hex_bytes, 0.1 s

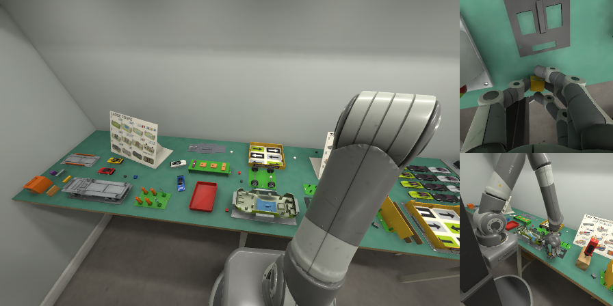R 432 767 270, 8 100 -3, 94 -9 -33, 23, tips 0 -23 176, 30 3 176, 0 24 179, -30 5 176. Base. Camera 810, 0 71 70, 100 0 0

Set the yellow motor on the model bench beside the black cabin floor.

8067F684182D8047C7F1A800800800800800800800800800800800800800800800
